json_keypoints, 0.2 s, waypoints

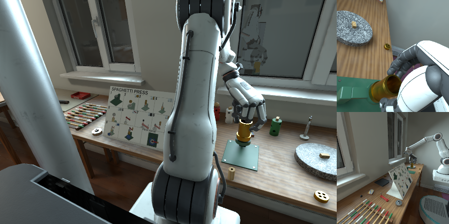R 546 -75 985, -3 2 -100, -46 -89 0, 56, tips 22 27 176, 34 105 178, 9 105 178, -14 57 93, -30 56 84. Base. Camera -169 -95 1397, 78 42 -46, 44 -90 -7
{"arm": {"points": [549.6, -76.7, 1105.2, 563.2, -40.9, 985.2, 528.4, -108.9, 985.3], "thumb": [21.5, 27.5, 176.4], "index": [34.0, 105.3, 177.6], "middle": [8.6, 105.2, 177.7], "ring": [-14.1, 57.1, 93.4], "little": [-30.4, 55.8, 84.4]}, "base": [0.0, 0.0, 0.000]}

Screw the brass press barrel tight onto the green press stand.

{"arm": {"points": [548.1, -75.0, 1105.4, 544.4, -36.8, 985.5, 545.6, -113.2, 985.5], "thumb": [21.5, 27.6, 176.4], "ring": [-14.2, 56.7, 93.9], "little": [-29.6, 55.4, 84.4]}}
